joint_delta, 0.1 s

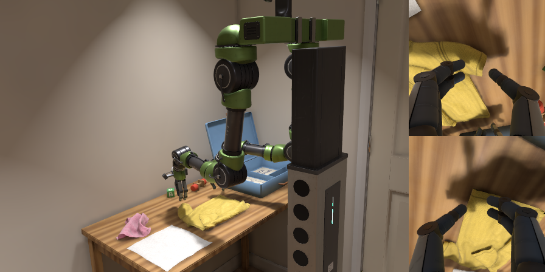R joints -12 -4 97 11 -54 163, 493 -113 67, 0 0 -100, -89 -45 0, 33, tips 0 -26 146, 12 25 147, -12 25 147. L joints -10 2 93 11 -57 163, 537 120 87, 0 0 -100, 91 -41 0, 39, tips 0 29 145, 12 -28 147, -12 -28 147. Torso joints 745. Base. Camera -714 1196 782, 68 -69 -24, -72 -69 -5

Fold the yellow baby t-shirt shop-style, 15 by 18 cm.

R499501497500503500500t500500500i500500500m500500500 L499501495500504500501t500500500i500500500m500500500 B500500500
